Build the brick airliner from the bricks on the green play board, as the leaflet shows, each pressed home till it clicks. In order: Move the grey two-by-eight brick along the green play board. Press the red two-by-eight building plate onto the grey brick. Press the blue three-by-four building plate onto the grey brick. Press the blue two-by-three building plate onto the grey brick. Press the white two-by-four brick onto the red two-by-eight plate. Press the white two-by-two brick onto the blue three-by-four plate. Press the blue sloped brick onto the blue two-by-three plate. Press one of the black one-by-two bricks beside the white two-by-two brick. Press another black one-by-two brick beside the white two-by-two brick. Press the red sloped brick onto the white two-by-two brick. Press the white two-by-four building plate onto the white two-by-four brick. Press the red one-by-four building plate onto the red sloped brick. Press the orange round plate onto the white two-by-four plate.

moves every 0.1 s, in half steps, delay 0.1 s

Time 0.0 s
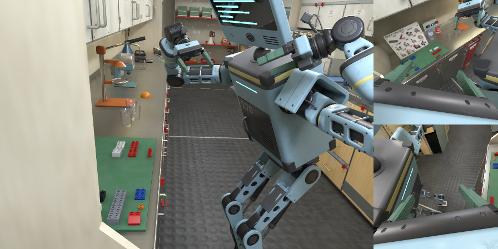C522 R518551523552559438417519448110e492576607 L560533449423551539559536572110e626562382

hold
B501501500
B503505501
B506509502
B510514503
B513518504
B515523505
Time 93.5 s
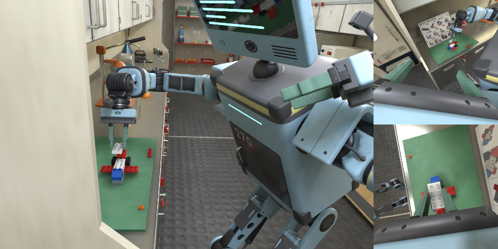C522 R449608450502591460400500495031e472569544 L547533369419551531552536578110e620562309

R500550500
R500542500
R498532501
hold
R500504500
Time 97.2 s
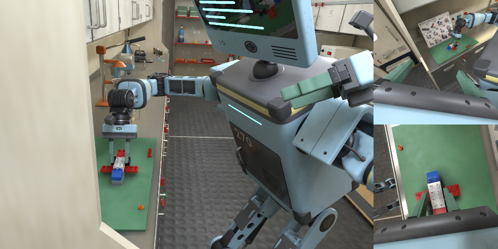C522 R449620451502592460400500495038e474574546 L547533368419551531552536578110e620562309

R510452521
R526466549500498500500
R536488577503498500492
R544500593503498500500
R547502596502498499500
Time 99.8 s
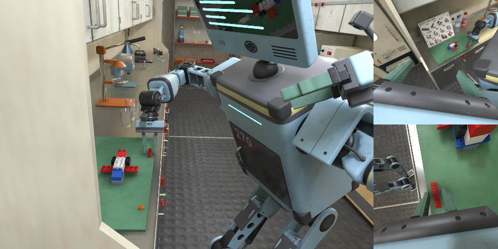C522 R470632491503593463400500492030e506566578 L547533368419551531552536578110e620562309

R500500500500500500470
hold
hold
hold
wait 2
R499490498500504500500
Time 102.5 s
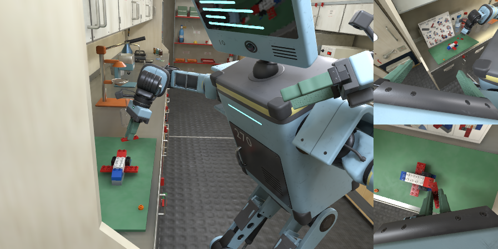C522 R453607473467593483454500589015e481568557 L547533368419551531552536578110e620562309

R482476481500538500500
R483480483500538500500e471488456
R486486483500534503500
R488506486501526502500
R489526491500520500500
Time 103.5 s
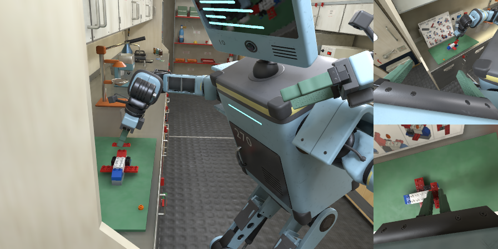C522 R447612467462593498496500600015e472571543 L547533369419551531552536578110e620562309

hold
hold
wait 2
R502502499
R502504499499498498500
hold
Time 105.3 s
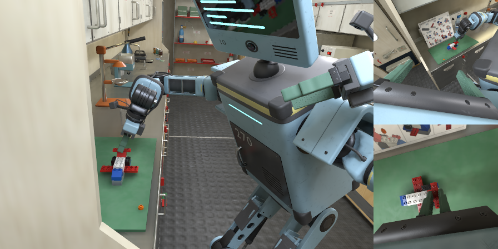C522 R447616466461592497495501600015e473573544 L547533368419551531552536578110e620562309

R500502500
R500502500502500499510
R503502500502500499507
hold
R500500500
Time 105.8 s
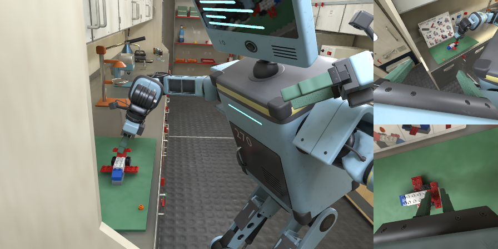C522 R447616466462593498495500600022e472573544 L547533368419551531552536578110e620562309

R499498498
R499488498
R502476496
R512470477498498501500e488482479
R524472454498494501500
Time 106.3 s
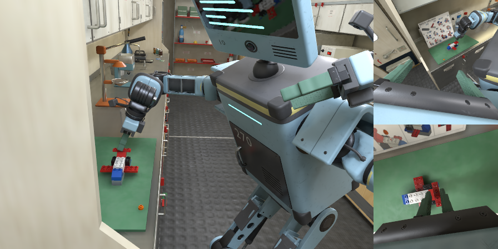C522 R448613465462593498495501600022e472572543 L547533369419551531552536578110e620562309

R535484429501490502500
R543498411501488502508
R545504405500488503500
R545506405500490503500e476498403
R545506405500490503500e482476400
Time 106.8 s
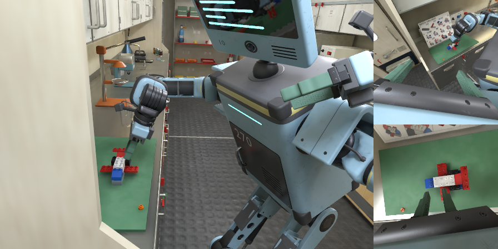C522 R458611444461592494485501599030e465572525 L547533368419551531552536578110e620562309

R547504406500488503500e489476402
R547504406500488503500e496492402
R545506407500488503500e503502401
R542510413500488503500e508504410
R535520426498490501500
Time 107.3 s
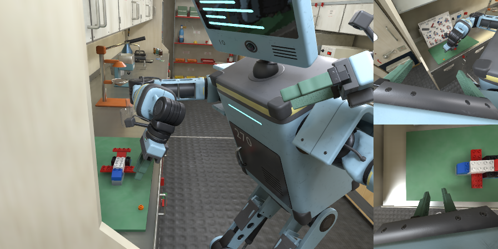C522 R470612418460591490475500597030e462568497 L547533368419551531552536578110e620562309

R522540455
R509554482
R500548497500498500500
R500534500
R500518500
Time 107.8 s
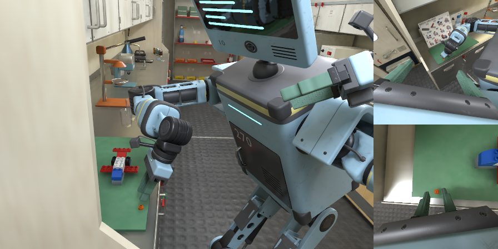C522 R474623410460591488471500596030e464574486 L547533369419551531552536578110e620562309

hold
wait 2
R497508500
R492518499
R489524496498502501500
R489526496
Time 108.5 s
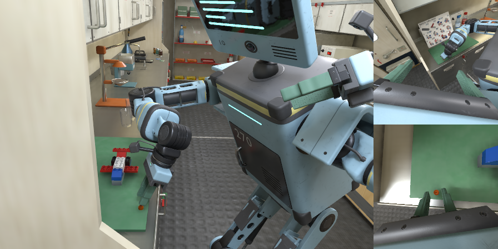C522 R474626410460591488471500596030e464576487 L547533368419551531552536578110e620562309

R493524498
R497516500
R500508500
hold
hold
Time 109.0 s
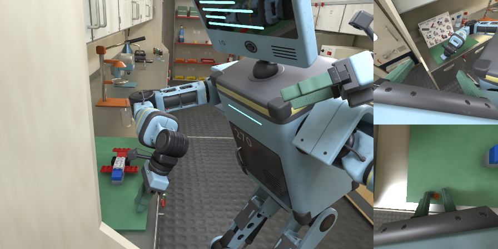C522 R472631409459590488472500596030e465579487 L547533368419551531552536578110e620562309

R500500500500500500470
hold
hold
hold
hold
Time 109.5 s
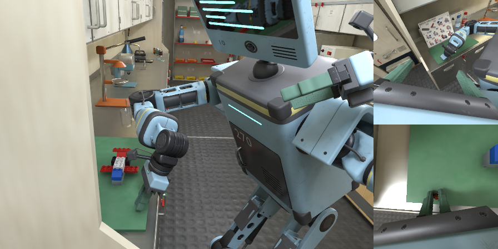C522 R472631409459590488472500596014e465579487 L547533368419551531552536578110e620562309

hold
R498488504500498500500
R492476512
R476466533500494500500
R461464556500488500500
R450462574499486498500e487466600
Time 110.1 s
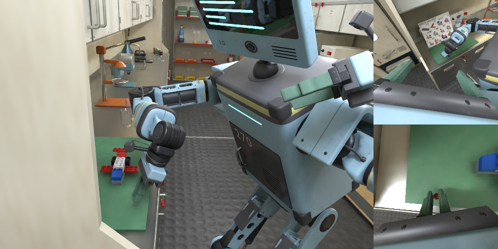C522 R469626414459590486468500595014e464576492 L547533368419551531552536578110e620562309

R446462582500484497500
R444462583502482499500
R446462582500484500500
R445462580500484500500
R446466579500484500500e527476597
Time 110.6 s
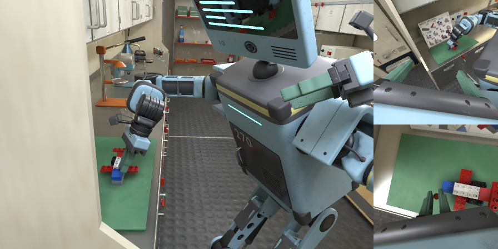C522 R455616434462590480455501589014e463569521 L547533368419551531552536578110e620562309

R456482566500488500500
R467504548500490500500
R482522525
R494526508
R500518500
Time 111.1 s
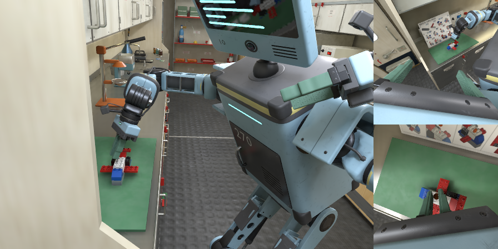C522 R445614449464590476446501584014e469567539 L547533369419551531552536578110e620562309

hold
hold
R502502499
R503504497
hold
R502502499
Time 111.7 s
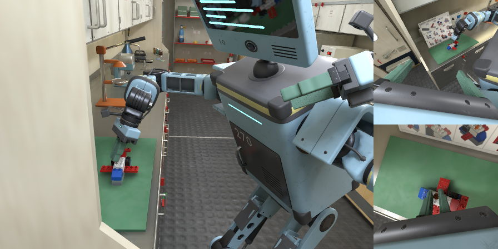C522 R445617449464590476446501584014e469568539 L547533368419551531552536578110e620562309

R500502500
R500504500
R498504501
R500506500
R500514500
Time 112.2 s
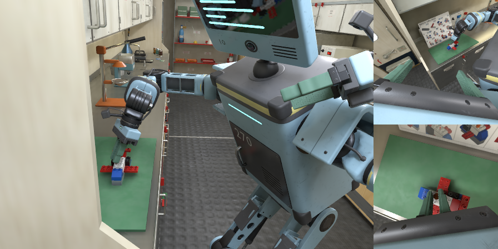C522 R445617449464590476446501584014e469569539 L547533368419551531552536578110e620562309

R500520500
R500516500
R500516500500500500500
hold
hold
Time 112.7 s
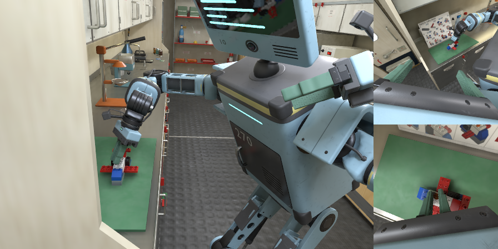C522 R446619449463590476446500584014e470570539 L547533369419551531552536578110e620562309

R500510500
R500504500
R500502500
R500502500502500499510
R501502502500500500504
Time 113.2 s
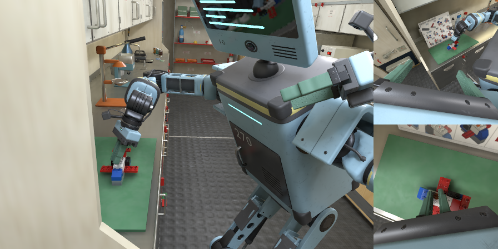C522 R445619449464590476446500584016e470570539 L547533368419551531552536578110e620562309

R500500500
R500492500
R500480500
R504466502
R509452505e500472503
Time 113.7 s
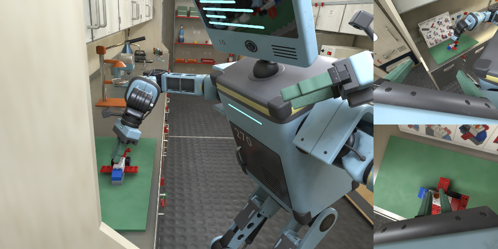C522 R446616449464590476446500584018e470569539 L547533368419551531552536578110e620562309

R520444512
R530440520502500499540
R534444521502500499540
R532452520500500500540
R523468515500500500535
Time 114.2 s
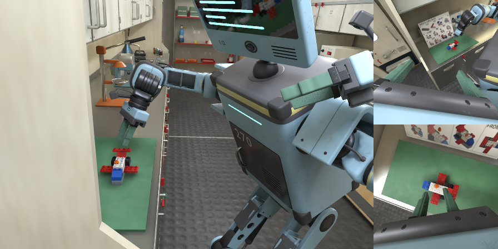C522 R452601454464590477446500584043e471562542 L547533369419551531552536578110e620562309

R513484510
R507494505
hold
hold
hold
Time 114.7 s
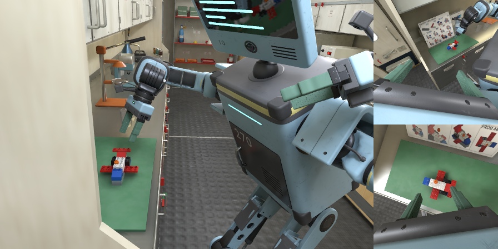C522 R455598455464590477446500584070e472560544 L547533368419551531552536578110e620562309

hold
hold
hold
hold
hold
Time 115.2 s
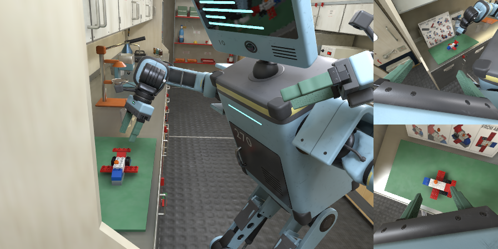C522 R455598455464590477446500584070e472560544 L547533368419551531552536578110e620562309

hold
hold
hold
hold
hold
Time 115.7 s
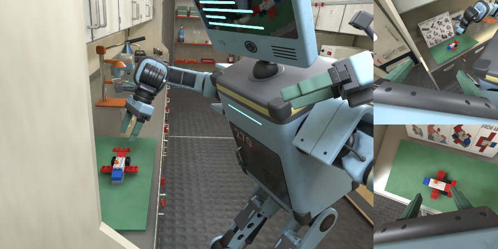C522 R455598455464590477446500584070e472560544 L547533368419551531552536578110e620562309

done
